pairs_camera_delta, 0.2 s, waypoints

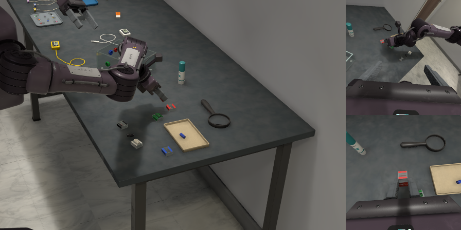R -40 -73 2136, 54 54 65, 40 51 -76, 23. L -308 -323 2061, 59 80 -9, -32 13 -94, 110. Camera 1172, 4 -84 -54

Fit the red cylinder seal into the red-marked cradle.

R: position x=+13 y=+5 z=+14 rotation rx=+0.3 ry=+0.9 rz=-0.5 grip=-4 | L: position x=+0 y=+0 z=+0 rotation rx=+0.1 ry=+0.0 rz=+0.0
